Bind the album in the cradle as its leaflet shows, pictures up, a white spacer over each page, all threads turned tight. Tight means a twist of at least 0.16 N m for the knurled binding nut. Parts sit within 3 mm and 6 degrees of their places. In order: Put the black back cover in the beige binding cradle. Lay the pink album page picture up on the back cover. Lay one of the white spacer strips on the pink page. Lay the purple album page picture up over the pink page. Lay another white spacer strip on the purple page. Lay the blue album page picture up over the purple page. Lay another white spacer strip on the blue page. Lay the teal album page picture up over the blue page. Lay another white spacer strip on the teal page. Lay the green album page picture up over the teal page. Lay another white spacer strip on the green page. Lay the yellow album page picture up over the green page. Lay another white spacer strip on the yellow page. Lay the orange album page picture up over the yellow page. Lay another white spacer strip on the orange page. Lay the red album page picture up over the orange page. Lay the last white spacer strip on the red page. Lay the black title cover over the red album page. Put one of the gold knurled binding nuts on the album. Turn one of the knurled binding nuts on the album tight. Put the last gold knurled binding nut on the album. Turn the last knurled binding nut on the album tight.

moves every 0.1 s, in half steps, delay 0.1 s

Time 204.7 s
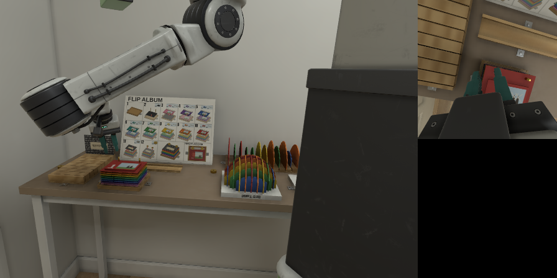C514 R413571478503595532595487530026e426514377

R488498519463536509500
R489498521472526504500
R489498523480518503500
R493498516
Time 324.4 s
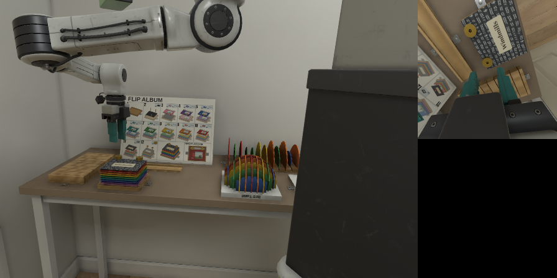C514 R419561478500600500465500406036e410485398

hold
hold
hold
hold
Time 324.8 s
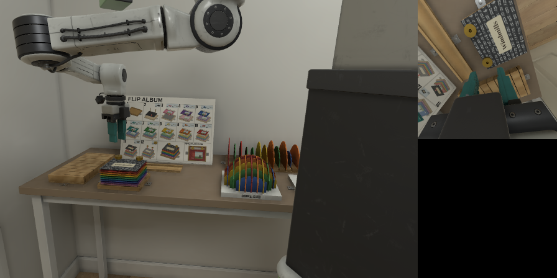C514 R419561478500600500465500406036e410485398

hold
hold
hold
hold
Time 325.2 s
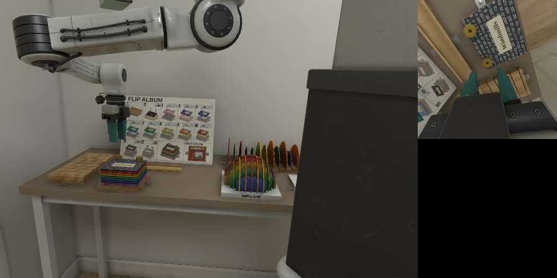C514 R419561478500600500465500406036e410485398

done
